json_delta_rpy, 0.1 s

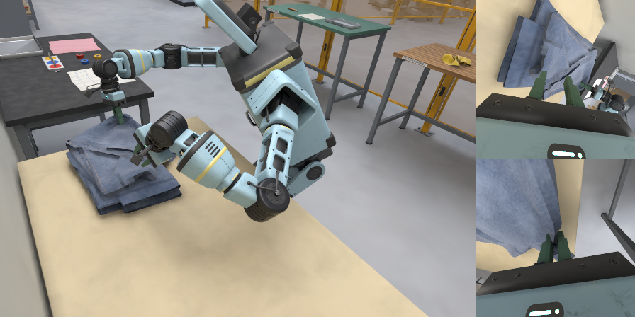R 625 -70 92, -14 21 -97, 55 -80 -25, 9. L 513 320 181, 43 -50 -75, 49 -57 66, 35. Base. Camera 411 1120 750, -19 -79 -59, -98 19 6

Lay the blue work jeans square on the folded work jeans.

{"right": {"grip": 0.05}, "left": {"position": {"x": -0.7, "y": -8.3, "z": 7.3}}}
